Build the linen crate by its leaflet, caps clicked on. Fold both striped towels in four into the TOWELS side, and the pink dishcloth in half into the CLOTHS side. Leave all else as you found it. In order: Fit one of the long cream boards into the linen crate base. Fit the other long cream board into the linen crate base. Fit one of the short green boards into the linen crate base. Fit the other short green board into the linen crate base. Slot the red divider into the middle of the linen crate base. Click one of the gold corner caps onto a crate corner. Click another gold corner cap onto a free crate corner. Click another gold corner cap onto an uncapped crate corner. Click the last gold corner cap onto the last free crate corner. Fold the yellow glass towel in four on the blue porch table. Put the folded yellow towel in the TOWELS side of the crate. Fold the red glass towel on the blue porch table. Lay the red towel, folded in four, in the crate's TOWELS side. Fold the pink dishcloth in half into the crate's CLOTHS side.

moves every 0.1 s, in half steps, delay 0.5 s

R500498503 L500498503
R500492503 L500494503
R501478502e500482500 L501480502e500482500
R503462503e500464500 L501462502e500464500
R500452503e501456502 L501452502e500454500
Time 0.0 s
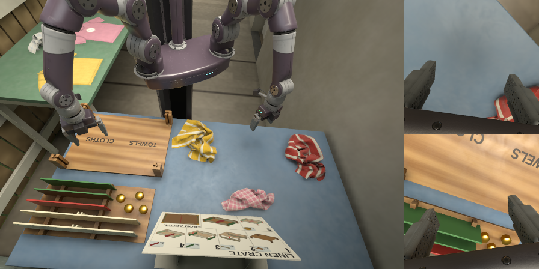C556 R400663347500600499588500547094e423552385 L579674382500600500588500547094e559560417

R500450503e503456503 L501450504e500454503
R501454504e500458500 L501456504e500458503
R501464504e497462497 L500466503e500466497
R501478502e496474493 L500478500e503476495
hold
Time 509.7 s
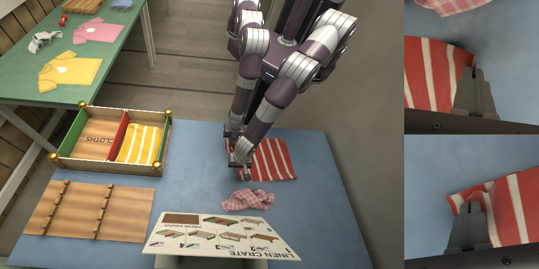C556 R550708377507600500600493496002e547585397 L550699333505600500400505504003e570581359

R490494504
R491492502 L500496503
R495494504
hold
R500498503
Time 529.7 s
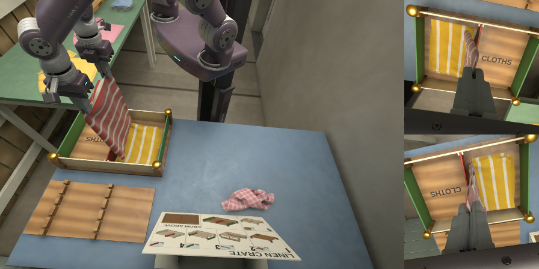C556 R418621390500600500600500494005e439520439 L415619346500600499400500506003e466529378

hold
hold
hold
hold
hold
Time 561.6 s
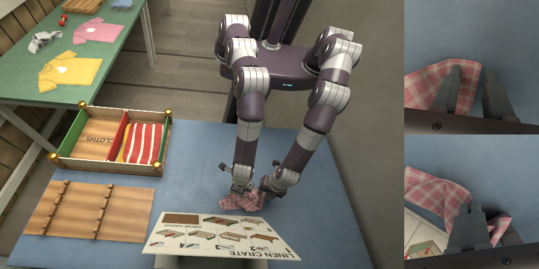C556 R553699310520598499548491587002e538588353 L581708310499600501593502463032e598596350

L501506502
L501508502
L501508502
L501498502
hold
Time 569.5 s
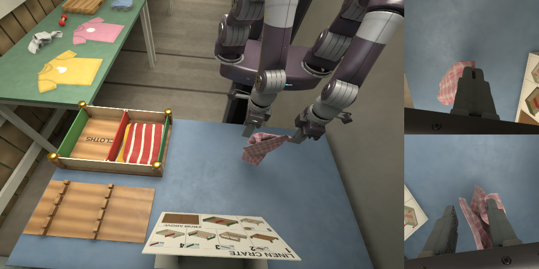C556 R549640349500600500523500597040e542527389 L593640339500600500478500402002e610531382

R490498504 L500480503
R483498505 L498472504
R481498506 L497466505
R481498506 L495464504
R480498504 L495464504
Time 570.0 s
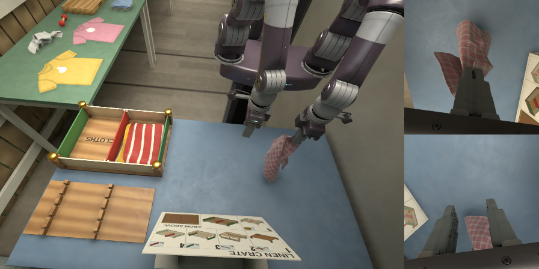C556 R549640349500600500523500597040e541527389 L593639339500600500478500402002e611530382

R484498503 L497474505
R489498502 L498482504
L500488503
hold
hold
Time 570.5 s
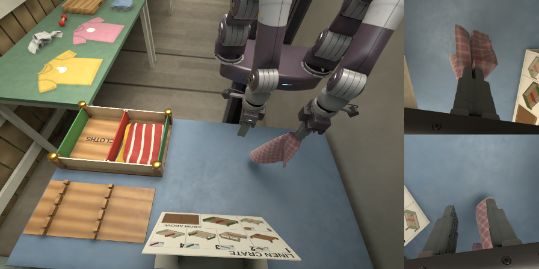C556 R543640350500600500523500597040e539526389 L592631340500600500478500402002e612527387

hold
hold
hold
hold
hold
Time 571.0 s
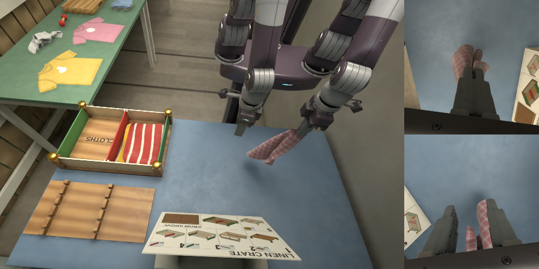C556 R542640350500600500523500597040e538526389 L592628340500600500478500402002e613526389

hold
hold
hold
hold
hold
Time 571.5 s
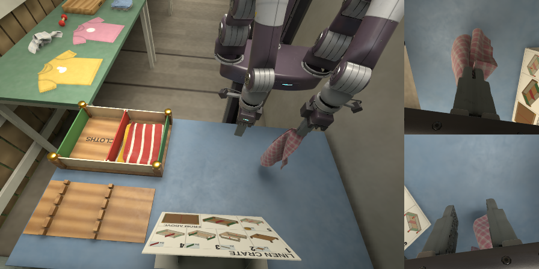C556 R542640350500600500523500597040e538526389 L592628340500600500478500402002e613526389

hold
hold
hold
hold
hold
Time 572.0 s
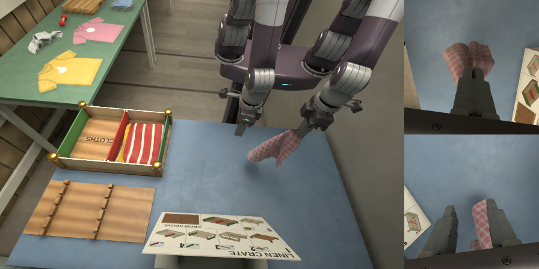C556 R542640350500600500523500597040e538526389 L592628340500600500478500402002e613526389

hold
hold
hold
hold
hold
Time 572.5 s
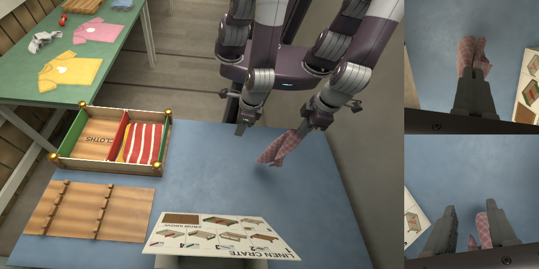C556 R542640350500600500523500597040e538526389 L592628340500600500478500402002e613526389

hold
hold
hold
hold
hold
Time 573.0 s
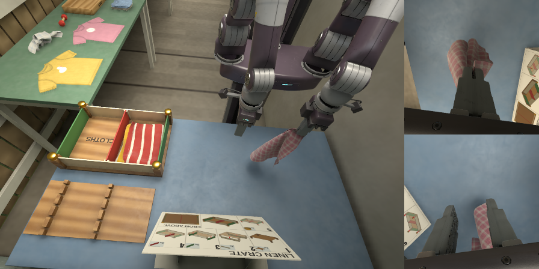C556 R542640350500600500523500597040e538526389 L592628340500600500478500402002e613526389

hold
hold
hold
hold
hold
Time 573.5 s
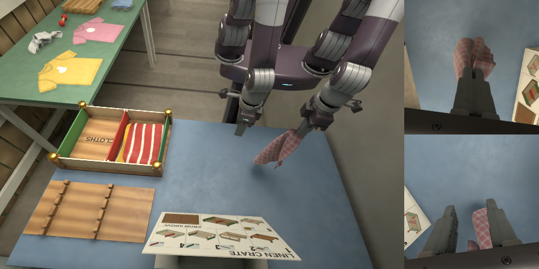C556 R542640350500600500523500597040e538526389 L592628340500600500478500402002e613526389

hold
hold
hold
hold
hold
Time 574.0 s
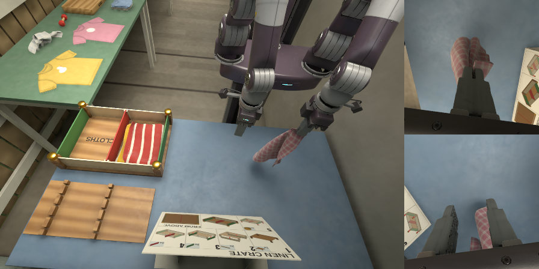C556 R542640350500600500523500597040e538526389 L592628340500600500478500402002e613526389

hold
hold
hold
hold
hold
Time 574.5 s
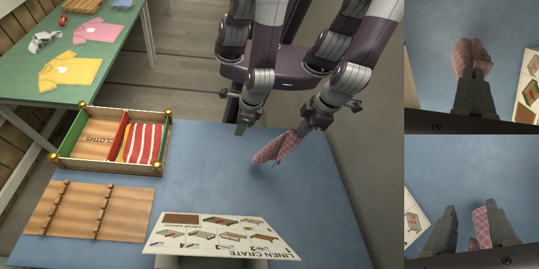C556 R542640350500600500523500597040e538526389 L592628340500600500478500402002e613526389

hold
hold
hold
hold
hold
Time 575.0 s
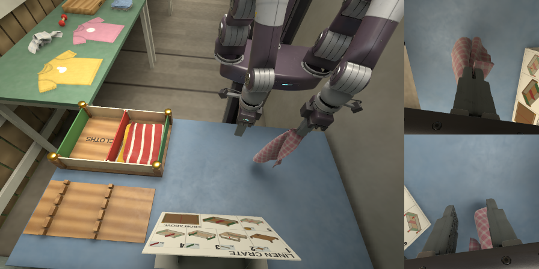C556 R542640350500600500523500597040e538526389 L592628340500600500478500402002e613526389

hold
hold
hold
hold
hold
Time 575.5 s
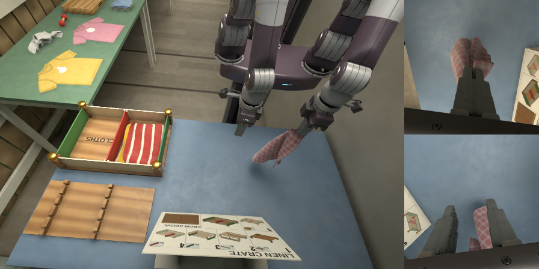C556 R542640350500600500523500597040e538526389 L592628340500600500478500402002e613526389

hold
hold
hold
hold
hold
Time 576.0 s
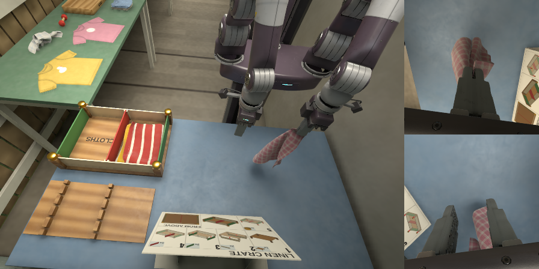C556 R542640350500600500523500597040e538526389 L592628340500600500478500402002e613526389

hold
hold
hold
hold
hold
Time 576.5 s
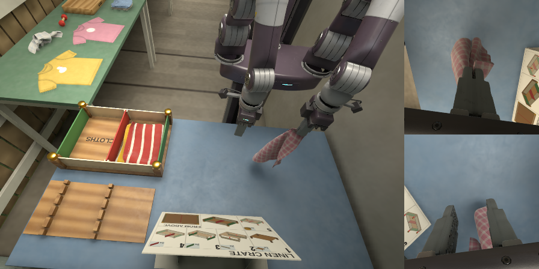C556 R542640350500600500523500597040e538526389 L592628340500600500478500402002e613526389

hold
hold
hold
hold
hold
hold
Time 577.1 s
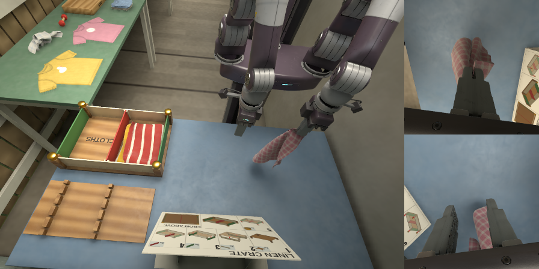C556 R542640350500600500523500597040e538526389 L592628340500600500478500402002e613526389

hold
hold
hold
hold
hold
hold
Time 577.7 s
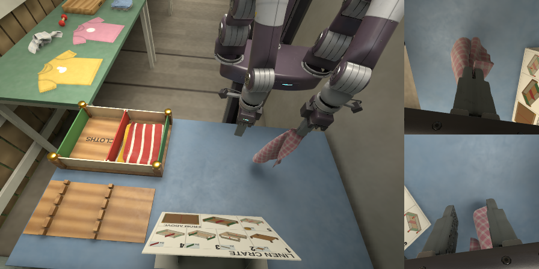C556 R542640350500600500523500597040e538526389 L592628340500600500478500402002e613526389

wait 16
L501496502498506501500
L501494502498514501500
L500492503500520500500
L500490503500524500500
L500490503500528500500
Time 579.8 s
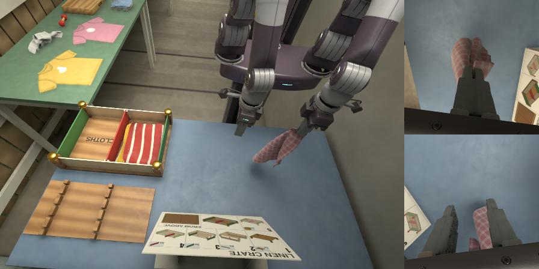C556 R542640350500600500523500597040e538526389 L592628340500600500478500402002e613526389

L500490503500528500500
L501488502500526500500
L501488502500526500500
L500490503500526500500
L500490503500528500500
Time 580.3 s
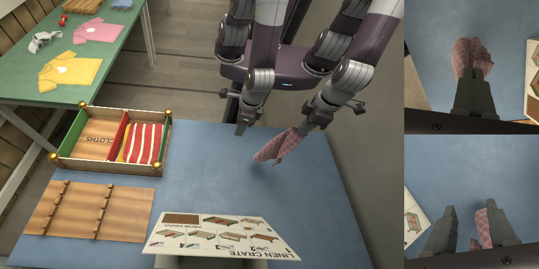C556 R542640350500600500523500597040e538526389 L592626340500600500459500409002e613525390

L501488502500528500500
L500488500500526500500
L500490503500526500500
L500490503500528500500
L500488503500526500500
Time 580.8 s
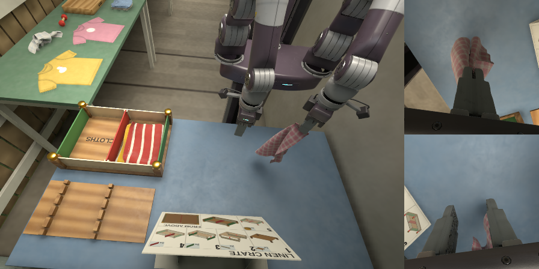C556 R542640350500600500523500597040e538526389 L592624340500600500437500423002e614524391

L500488503500526500500
L500490503500528500500
L501490502500526500500
L501490502500526500500
L500490503500528500500
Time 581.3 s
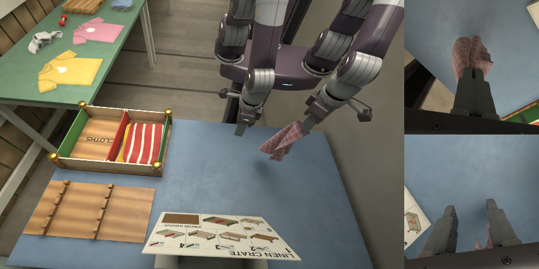C556 R542640350500600500523500597040e538526389 L592621340500600500419500441002e614523392

L500488503500528500500
L500488503500526500500
L501490502498526501500
L501490502498526501500
L500488503500526500500
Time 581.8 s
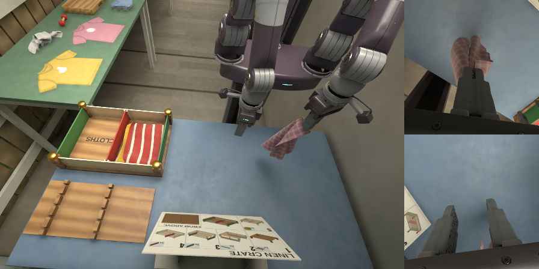C556 R542640350500600500523500597040e538526389 L592618340500600500406500465002e615523393

L500488503500526500500
L500492503500522500500
L500494503500514500500
L501496502500506500500
hold
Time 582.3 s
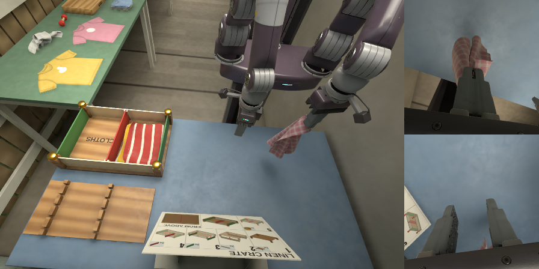C556 R542640350500600500523500597040e538526389 L592616340500600500401500490002e615522394

hold
hold
hold
hold
L498500504
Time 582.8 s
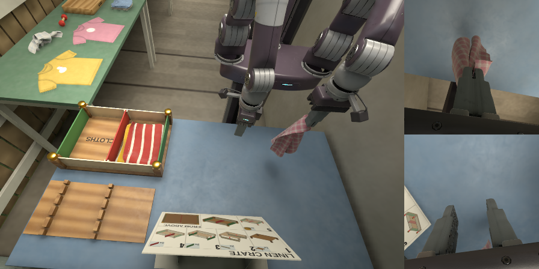C556 R542640350500600500523500597040e538526389 L592615340500600500400500501002e616521395

hold
hold
hold
hold
R498500501
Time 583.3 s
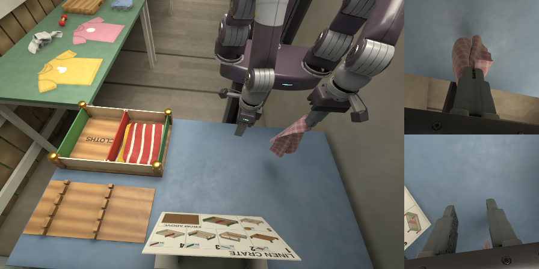C556 R542640350500600500523500597040e538526389 L592615340500600500400500501002e615522395

R492508491495500504500
R481522472490500506500
R469536453483498507500
R462550435474494507500
R464562423469490504500
R477572419466486495500
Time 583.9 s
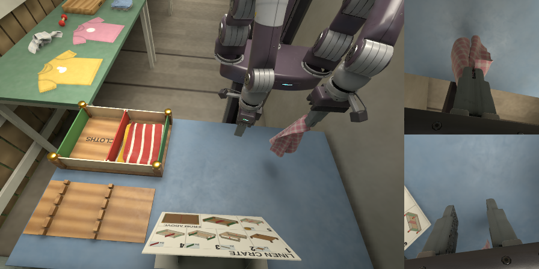C556 R541641349499600499523502597040e538526389 L592615341500600500400500501002e615522395

R498578422464484484500
R521580433464480471500
R551576455468476454500
R579572490476472439500
R596558527486470427500
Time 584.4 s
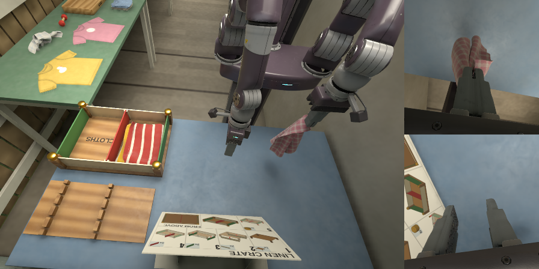C556 R533656330497597476516524596040e534538375 L592615340500600500400500501002e615521395

R603538566498468419500
R596514597508470416500
R581492620518472412500
R561472624525474417500
R539460617527476428500
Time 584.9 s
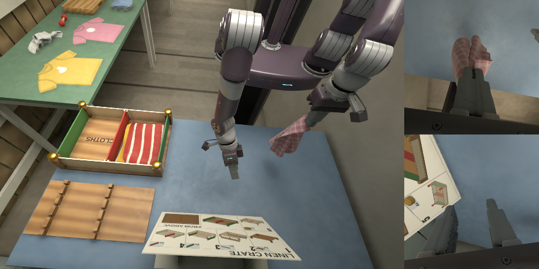C556 R549677322547578459511541591040e523564359 L592615340500600500400500501002e616521395

R520456602527478439500
R510460581523482450500
R502470557516486464500
R499484530508492482500
R502494511
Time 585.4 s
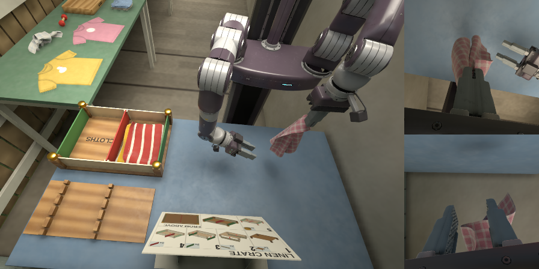C556 R568674351596526486510515598040e511591357 L592615340500600500400500501002e616521395

R501498504500498497500
R501498502
R501498502
hold
hold
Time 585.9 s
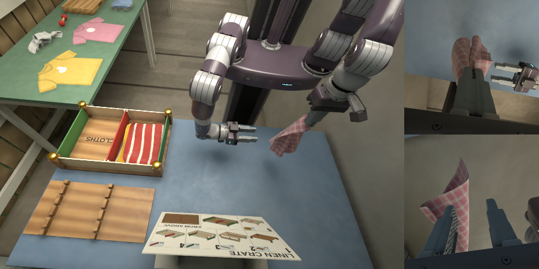C556 R569668364600501498502500600040e507600359 L592615340500600500400500501002e615521395

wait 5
L503498503500494500500
L503498503500488500500
L504498505500482500500
L505498506500476500500
L505500506500474500500
L505500506500474500500
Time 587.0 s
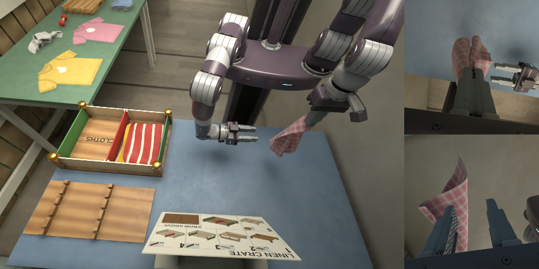C556 R569668364600500499501500600040e508600359 L592615340500600500400500499002e615521395

L505498506500472500500
L504498505500472500500
L504498505500474500500
L505500506500474500500
L505500506500472500500
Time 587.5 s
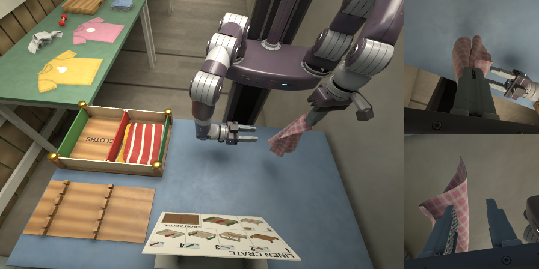C556 R569668364600500499501500600040e508600359 L593615341500600500403500477002e616521395

L505498506500472500500
L505498506500474500500
L505500506500474500500
L504500507500472500500
L504498507500474500500
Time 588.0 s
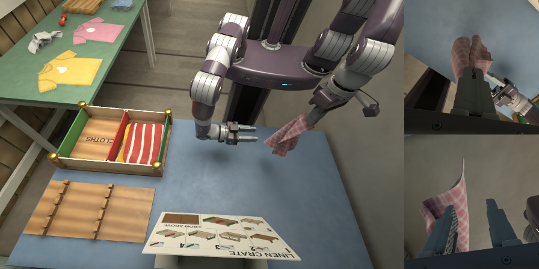C556 R569668364600500499501500600040e508600359 L594615342500600500412500452002e617521396

L504498507500474500500
L504498507500474500500
L504498507500474500500
L502498509500472500500
L502500509500472500500
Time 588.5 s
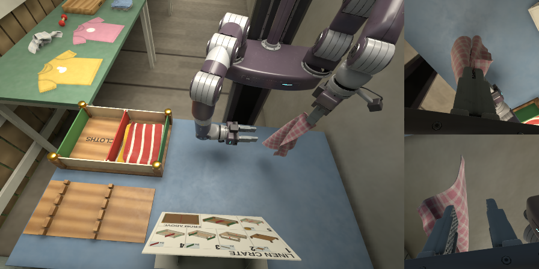C556 R569668364600500499501500600040e508600359 L595615343500600500428500431002e617521397

L502500509500474500500
L501498510500474500500
L501498510500474500500
L501498510500472500500
L501498510500472500500
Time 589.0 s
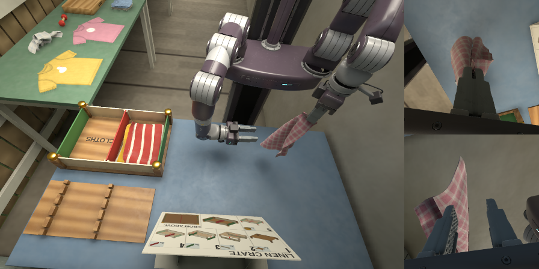C556 R569668364600500499501500600040e508600359 L595615345500600500448500415002e618520399

L502498511500474500500
L504498510500474500500
L504498510500474500500
L501498510500474500500
L499500508500478500500
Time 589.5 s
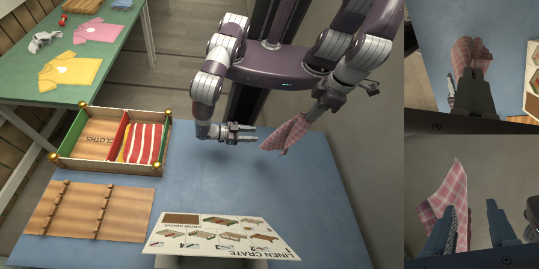C556 R569668364600500499501500600040e508600359 L595615347500600500472500404002e618520400

L501500507500486500500
L501498504500494500500
L503498503500498500500
hold
hold
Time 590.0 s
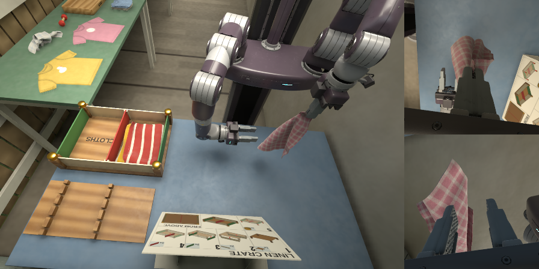C556 R569668364600500499501500600040e508600359 L595615349500600500495500400002e619519402

hold
hold
hold
hold
hold
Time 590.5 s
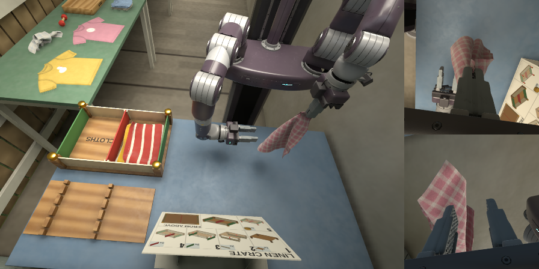C556 R569668364600500499501500600040e508600359 L595615350500600500498500400002e619519402

hold
hold
hold
hold
R507490505501506502488
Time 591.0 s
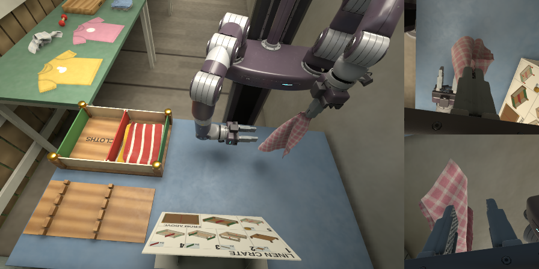C556 R569668364600500499501500600040e508600359 L595615350500600500498500400002e619519402

R511482506500512503500
R516474510501518504500
R521468511501522504500
R519466510501524504500
R521468508505524503500
R521472506507522502500
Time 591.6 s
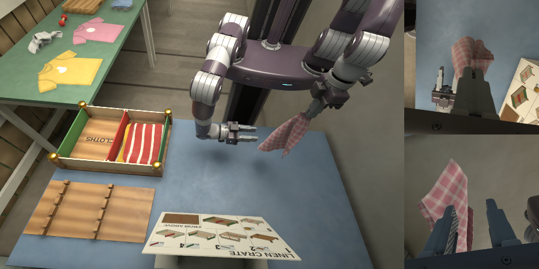C556 R570666364600501495505500600028e508598359 L595615349500600500498500400002e619519402

R521474503507522499500
R525476502507524499500
R527478500508524501500
R527480498508524501500
R526482496510522499500
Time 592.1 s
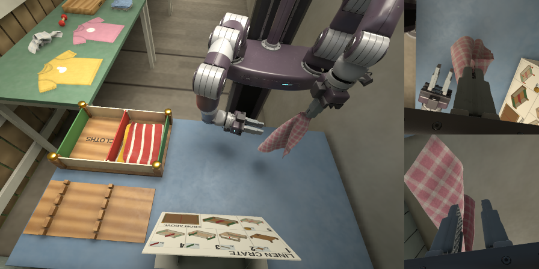C556 R575658366596506474526497596028e512592358 L595615350500600500498500400002e619519402

R524484495511522498500
R523486496511522498500
R519490497507516499500
R513492499504512499500 L500498503
hold
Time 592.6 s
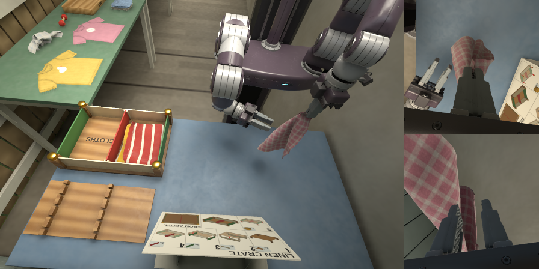C556 R582653366588509454547490588028e528591356 L596615350500600500498500400002e619519402

hold
hold
hold
hold
hold
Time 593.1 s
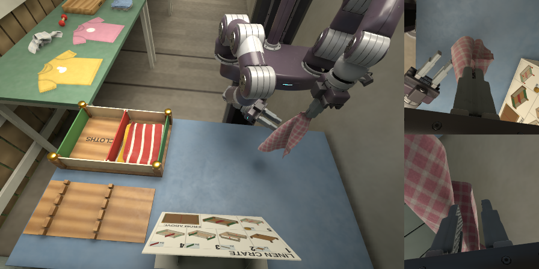C556 R587650365580513442560483578028e546590357 L596615350500600500498500400002e619519402

hold
R506500498
R510500494e517488507
R513500491e522486513 Le501502502
R516502488e526486509
R518502487e528488505
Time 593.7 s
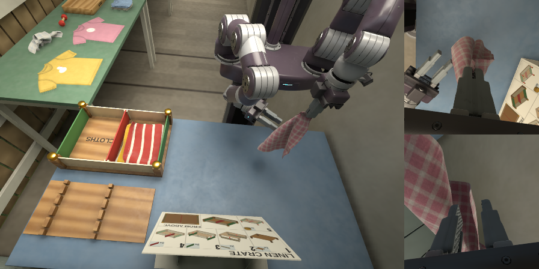C556 R587650364580512441560483578028e546590357 L596615350500600500498500400002e619519402

R518502487e528490505
R515502490e522492504
R510502494e515494505 Le500498500
hold
hold
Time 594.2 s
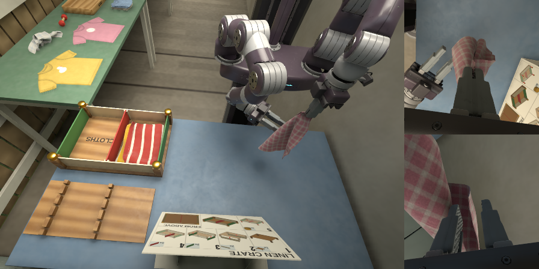C556 R591651361580512442560483578028e552587359 L596615350500600500498500400002e619519402

hold
hold
hold
hold
hold
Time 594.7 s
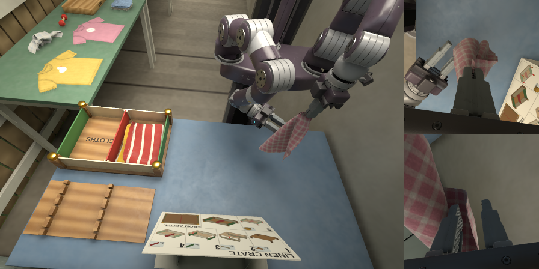C556 R593651359580512442560483578028e556586360 L596615350500600500498500400002e619519402

R500498503
hold
hold
hold
R500498503500500500472
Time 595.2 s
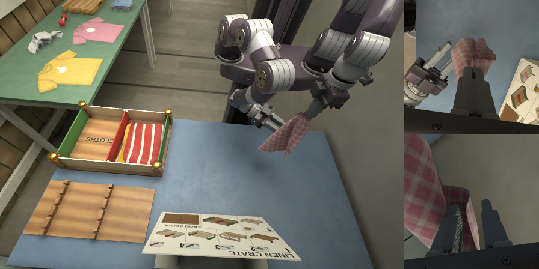C556 R593651359580512442560483578028e556586360 L596615350500600500498500400002e619519402

R500498503
hold
hold
hold
hold
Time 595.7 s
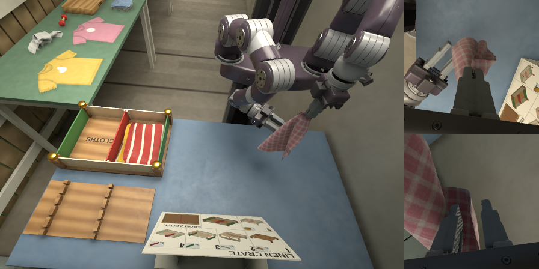C556 R593651359580512442560483578020e556586360 L596615349500600500498500400002e619519402

hold
hold
hold
hold
hold
